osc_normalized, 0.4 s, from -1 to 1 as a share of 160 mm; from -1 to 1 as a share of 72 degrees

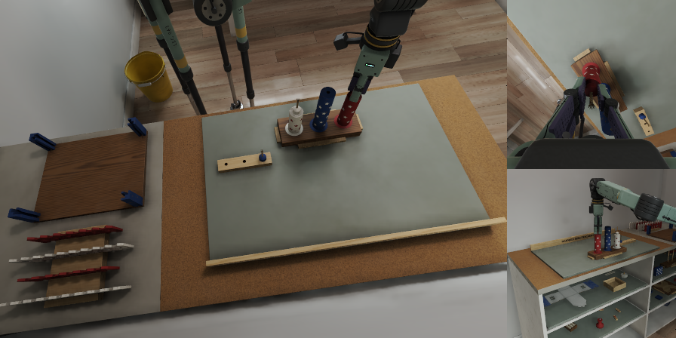R 696 152 172, 1 0 -100, 56 -83 1, 20. Base. Camera 935 -267 682, -37 15 -92, 54 84 -8

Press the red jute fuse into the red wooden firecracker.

[0.001, 0.001, 0.013, 0.002, 0.003, 0.000, 0.44, 0.000, 0.000, 0.000]
